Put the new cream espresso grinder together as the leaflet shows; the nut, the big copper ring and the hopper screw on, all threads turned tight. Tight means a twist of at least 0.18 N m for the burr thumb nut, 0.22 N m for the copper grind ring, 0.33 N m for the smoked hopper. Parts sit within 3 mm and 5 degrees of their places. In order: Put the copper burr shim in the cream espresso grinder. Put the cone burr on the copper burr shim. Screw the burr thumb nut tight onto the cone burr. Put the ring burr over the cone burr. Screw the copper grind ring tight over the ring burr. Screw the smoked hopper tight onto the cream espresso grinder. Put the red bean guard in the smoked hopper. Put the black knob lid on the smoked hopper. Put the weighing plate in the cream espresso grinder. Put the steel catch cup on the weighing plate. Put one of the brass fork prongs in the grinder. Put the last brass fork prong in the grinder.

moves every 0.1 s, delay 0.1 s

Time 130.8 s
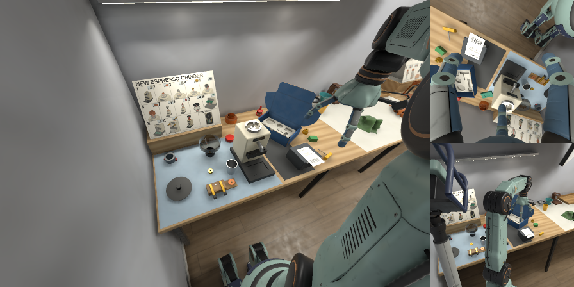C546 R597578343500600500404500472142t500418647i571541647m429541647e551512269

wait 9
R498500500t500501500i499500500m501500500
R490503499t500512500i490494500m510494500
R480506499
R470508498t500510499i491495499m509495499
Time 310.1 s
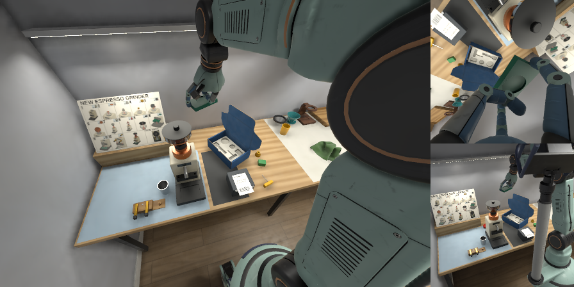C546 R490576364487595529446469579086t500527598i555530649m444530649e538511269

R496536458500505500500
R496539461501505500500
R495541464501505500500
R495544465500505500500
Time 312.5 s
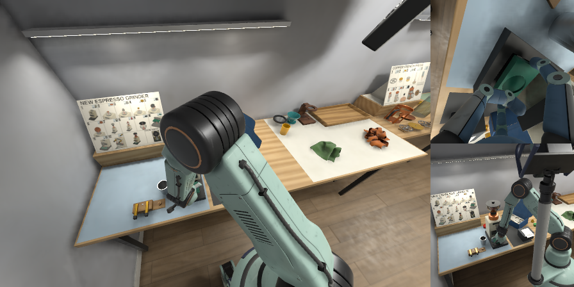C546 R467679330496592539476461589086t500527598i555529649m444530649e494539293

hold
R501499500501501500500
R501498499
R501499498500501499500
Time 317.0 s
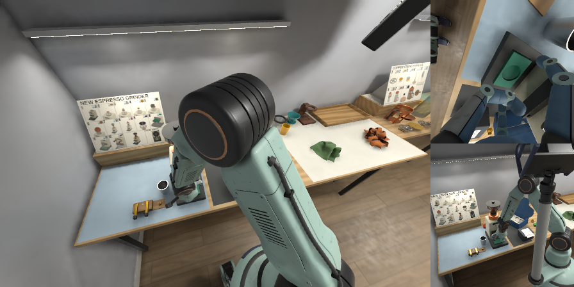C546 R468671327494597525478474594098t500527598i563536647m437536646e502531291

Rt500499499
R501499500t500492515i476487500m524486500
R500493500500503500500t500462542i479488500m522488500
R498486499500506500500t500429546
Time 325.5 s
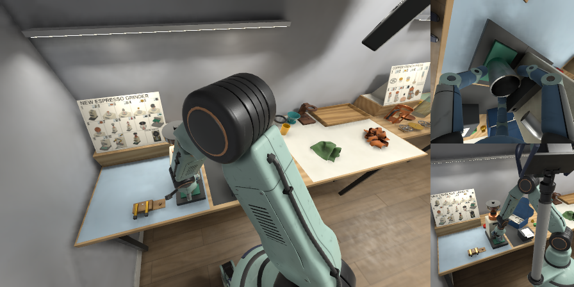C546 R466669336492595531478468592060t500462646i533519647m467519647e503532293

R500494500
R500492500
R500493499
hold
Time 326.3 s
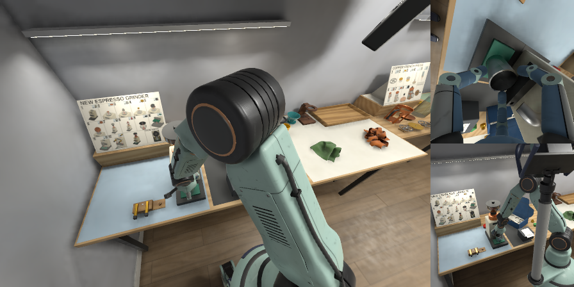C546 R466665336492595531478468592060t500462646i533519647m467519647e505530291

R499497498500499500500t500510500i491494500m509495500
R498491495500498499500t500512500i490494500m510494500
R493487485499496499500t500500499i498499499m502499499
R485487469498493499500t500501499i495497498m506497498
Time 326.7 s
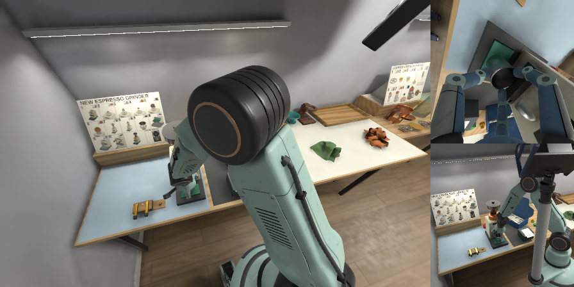C546 R464662333492595531475468592044t500470646i526515647m474515647e506528288

R475489457497490498500t500507498i491495497m510495497
R467494452497489498500t500502501i498499501m502499501
R461500453497489499500t500502501i500500501m500500501
R455504457497489499500i500500501m500500501
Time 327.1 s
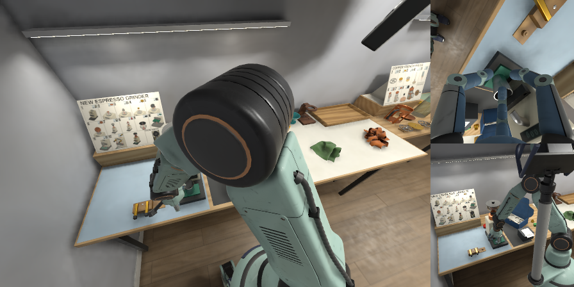C546 R450659313490596526460472588037t500472646i522513646m478513646e501526279

R449506466497489499500i501500501m499500501
R445509476497489499500
R442512487497489499500
R440514499497489499500
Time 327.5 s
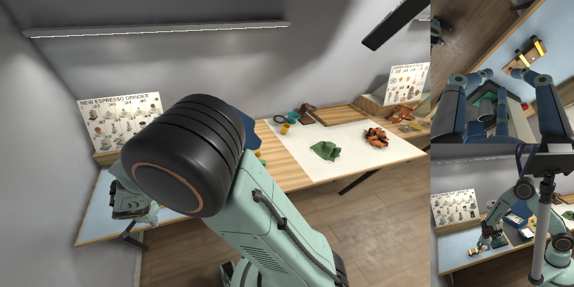C546 R427663302489597520446477581037t500473646i523513647m477513647e488535276

R445517507498489500500
R456520513498489501500
R470520514498491501500
R484517510499494501500
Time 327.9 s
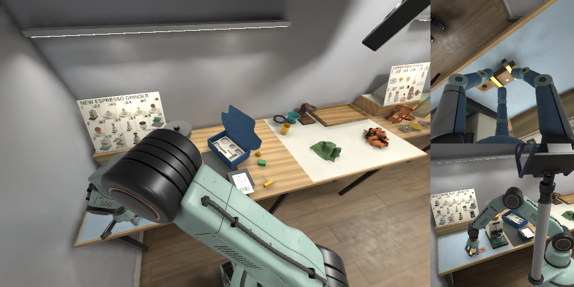C546 R407671306487598515434480572037t500473646i523513647m477513647e476549279

R494511505500497501500
R499505502
hold
hold
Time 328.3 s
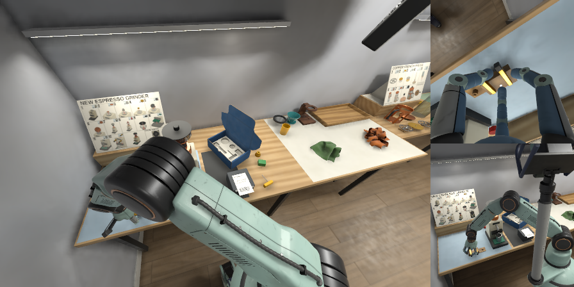C546 R406674307486598514432480571037t500473646i523513647m477513647e474552280

R500500501
R500502501t500504501i495497500m505497500
R501505502t500504501
R501510503t500505500i495497500m505497500
R501515503t500506499i494497499m505497499
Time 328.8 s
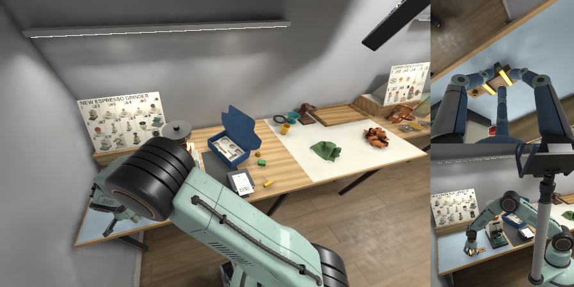C546 R406676308486598514432480571029t500477647i519511647m481511647e474553281

R500516502t500506500i495497500m505497500
R500513501t500505500i495497500m505498500
R500508500t500505500i498499500m505498500
R500503500500499500500t500506500i499500499m505497500
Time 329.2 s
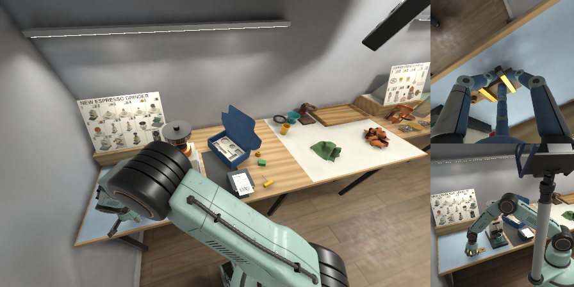C546 R406681309486598514432480571018t500483647i515509648m486508647e472557282

Rt500506500m501500500
R500503499t500502499i496498498m502499499
Rt500509494i483490491m514492492
Rt500518488i472483481m526485482
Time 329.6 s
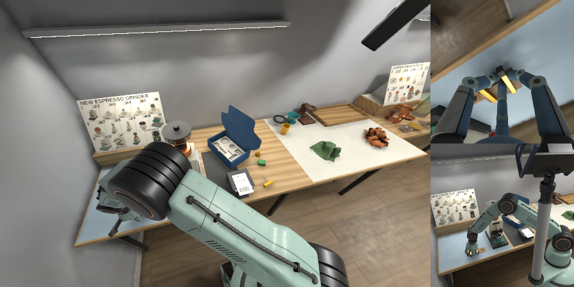C546 R406681309486598515432480570015t500487647i516510647m487508647e472557282

Rt500525483i465479471m531483474
Rt500523485i466479473m526489478
Rt500521486m525489479
hold
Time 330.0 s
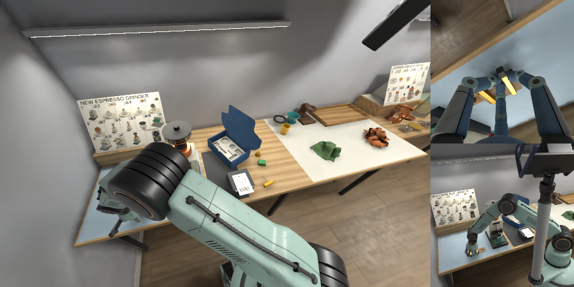C546 R406682309486598514431480570005t500492644i514509647m494500643e472557282

hold
R500493500
R501484500
R502472500
R505462500
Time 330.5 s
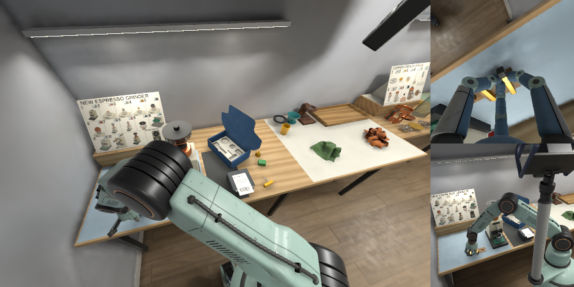C546 R406677309486598514431480570005t500492644i514510646m494500642e475552281

R512456500i469478474
R521453501
R530455503
R537461504500499499500
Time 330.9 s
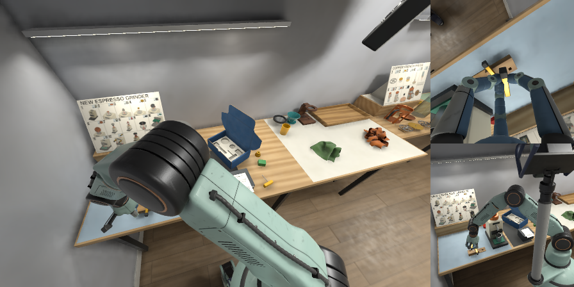C546 R413658309485598514432479570005t500491644i510511646m493498642e486537279

R542467505
R546471506499499498500
R549476506
R551481508500499498500
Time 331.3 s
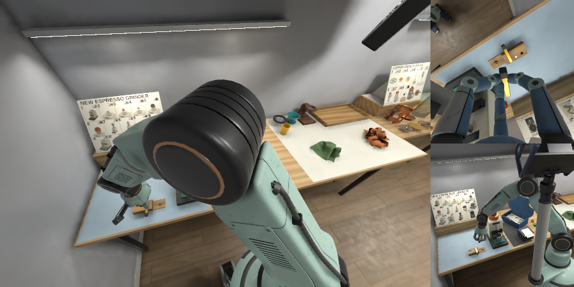C546 R432644311486598514430481569005t500491644i510511646m493498642e504524277

R551486510
R552489511
R553493514500499499500
R552497516499499498500
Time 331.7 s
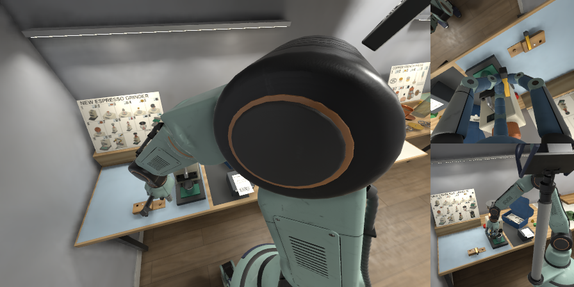C546 R454638315487598514429481568005t500491644i510511646m493498642e520516275

R550503520499499498500
R546508525
R537516530500499498500
R526522534
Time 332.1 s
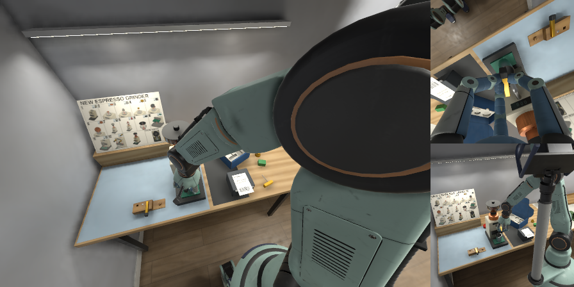C546 R475640324487598512428483567005t500491644i510511646m493498642e526515277

R511525534
R499525531501500499500
R494519521501499499500
R494511512
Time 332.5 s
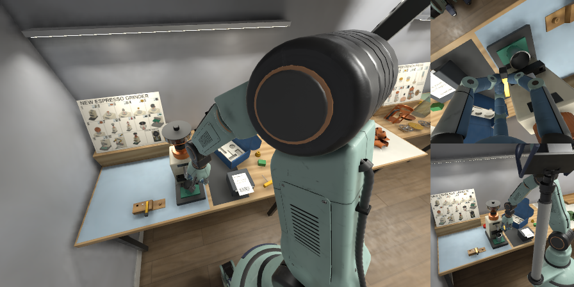C546 R479651337489599512427484567005t500491644i510511646m493498642e520522289

R497504505
R499501502
hold
hold
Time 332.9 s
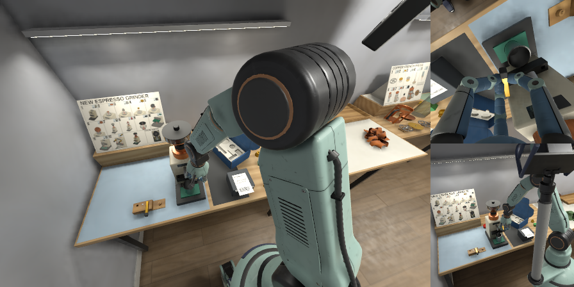C546 R478653340489599512427484566005t500491644i510511646m493498642e519523290

R499500500501490500500
R498500500502480500500
R497500500502481500500
R497500500501486500500
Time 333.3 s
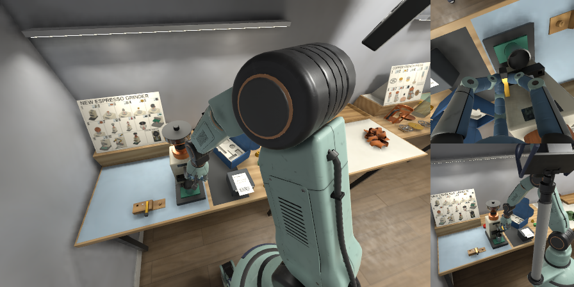C546 R477653340487598512415483549005t500491644i510511646m493498642e519523290

hold
hold
hold
R500500500501500501500
R500501500502500501500
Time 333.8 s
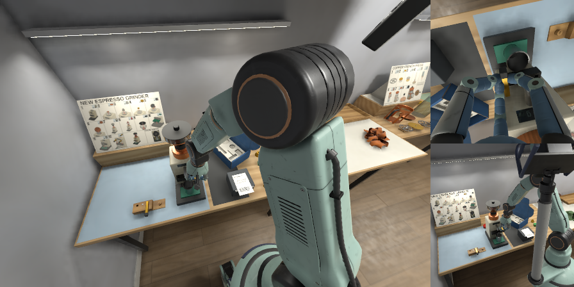C546 R477653340486598511412482544005t500491644i510511646m493498642e519523291

R500502500
R500503500
R500504500
R500503500
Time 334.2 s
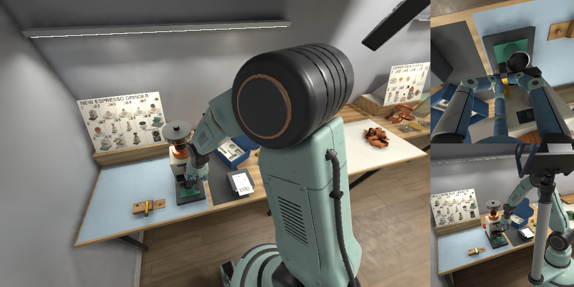C546 R477654340485598513412481544005t500491644i510511646m493498642e519523291

R500503500
R500503500
R499502501
hold
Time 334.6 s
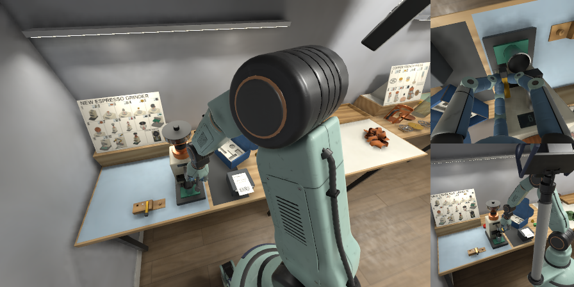C546 R477655340485598513412481544005t500491644i510511646m493498642e519524292

hold
R500501501
R500502501
R501502500
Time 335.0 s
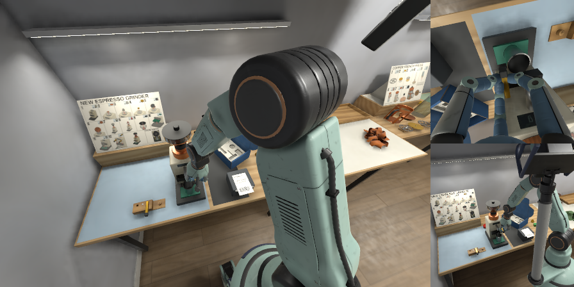C546 R477655339485598513412481544005t500491644i510511646m493497642e518524292

R501501501
R501501502
R501500503
R500500503
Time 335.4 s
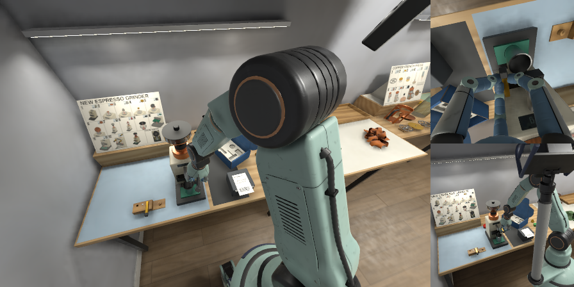C546 R477656340485598513412481544005t500491644i510511646m493497642e519524292

R499500503
R497500503
R500500500
hold
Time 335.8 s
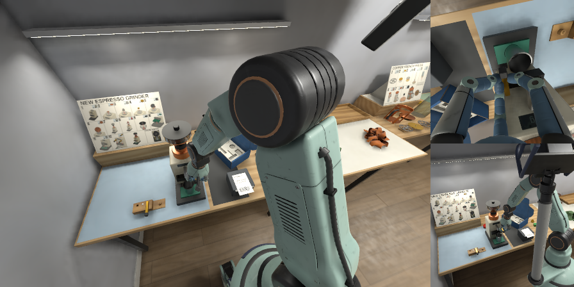C546 R477655340485598512412481544005t500491644i510511646m493497642e518524292

hold
R500500501
hold
hold
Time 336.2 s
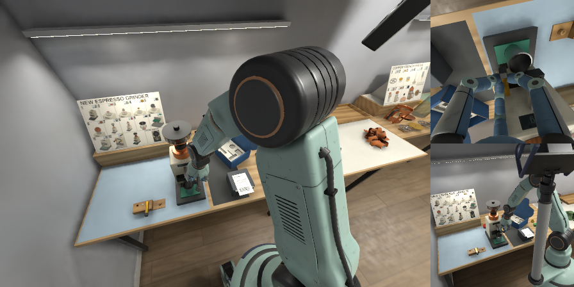C546 R477656340485598513412481544005t500491644i510511646m493497642e519524292

R500499500
R500499499
hold
R500500499500500499500
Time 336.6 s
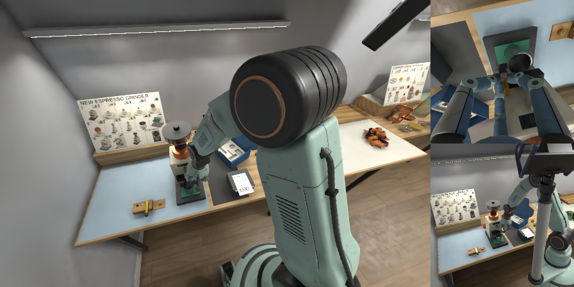C546 R477655340485598513412481544005t500491644i510511646m493497642e519524292

hold
hold
hold
hold
R500502500500501501500
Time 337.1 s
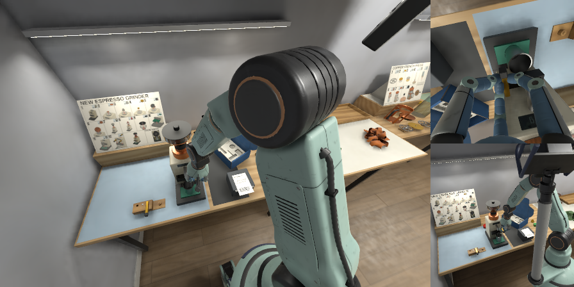C546 R477655340486598513412482543005t500491644i510511646m493497642e518524292

R500504500
R501505500
R501505500
R500505500
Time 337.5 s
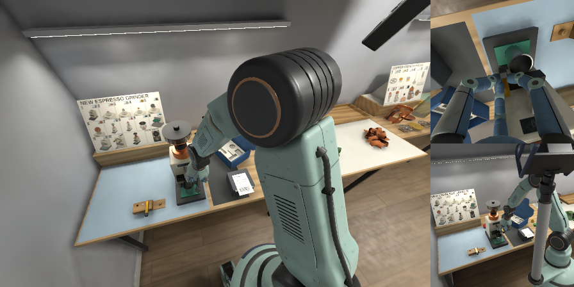C546 R477657340485598513412481544005t500491644i510511646m493497642e518525293

R500505500
R501505501
R501503501
R500500500
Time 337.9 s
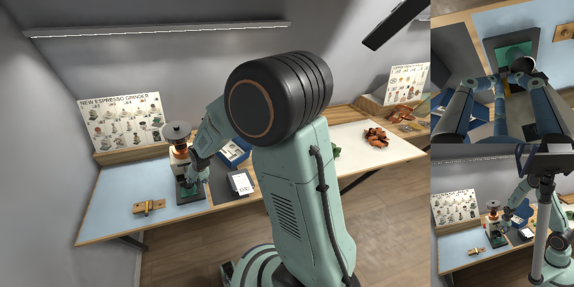C546 R477659340485598513412481544005t500491644i511511646m493497642e517525294

hold
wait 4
Rt500520488i473480478m523491483
Rt500509495i487490492m512496493
Rt500499500i501500500m499500500
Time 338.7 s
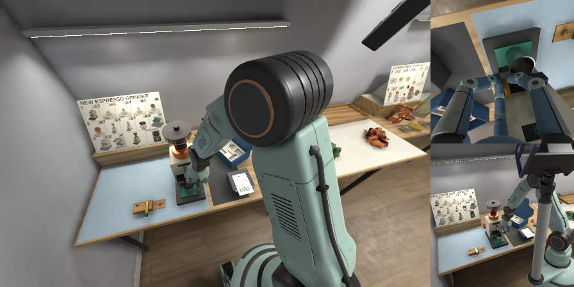C546 R477659339485598513412481544006t500490645i511511646m493497642e517525294

Rt500498500i502501500m498501500
Rt500496500i503502500m497502500
Rt500489501i510504500m489509502
Rt500488501i512503500m486512503
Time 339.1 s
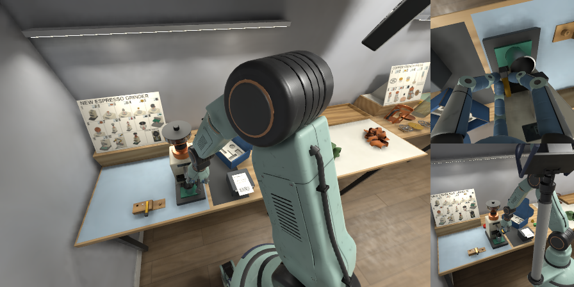C546 R477659340485598513412481544016t500484645i516514647m488500643e517525294

Rt500491501i508500500m489512503
Rt500495501i503499500
Rm498504501
R500499500i499499500m499503501
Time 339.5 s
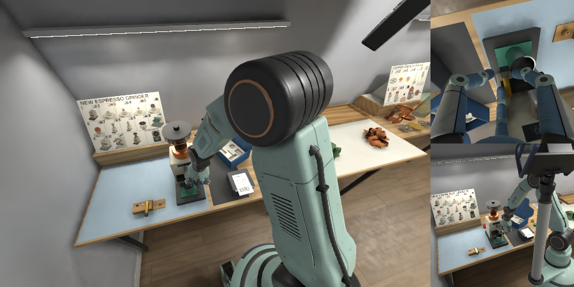C546 R477659340485598513412481544036t500474647i523514647m477511646e517525294

R500494500m499503501
R500487500
R497476497500498499500m500502501
R493466491501496498500
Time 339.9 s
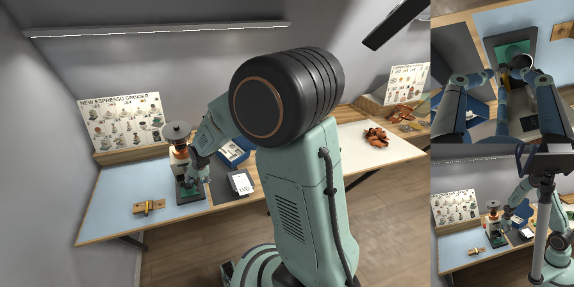C546 R477653339486598513412481543037t500474647i523513647m477514647e519523290

R483468482502493497500m500499500
R471478472502490495500
R460492466502488494500
R454505465502487494500
